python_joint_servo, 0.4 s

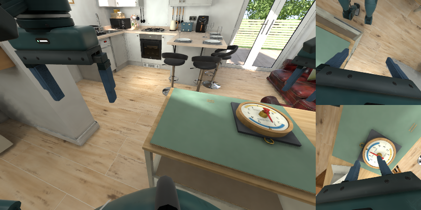R joints 111 67 -84 90 -81 115 -90, 433 -409 218, 0 0 -100, 91 42 0, 50. L joints 112 45 -66 117 -55 115 -96, 307 174 270, 0 0 -100, 0 100 0, 110. Torso joints 359. Base. Camera 115 5 408, 77 4 -63, 6 -100 0
right.servo_j([1.934, 1.167, -1.464, 1.568, -1.420, 2.012, -1.563])
right.gripper.move(0.050)
left.servo_j([1.958, 0.791, -1.155, 2.047, -0.957, 2.012, -1.682])
left.gripper.move(0.110)
torso.move(0.359)
base.move(0.000, 0.000, 0.000)

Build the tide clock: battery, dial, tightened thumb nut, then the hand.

finish()
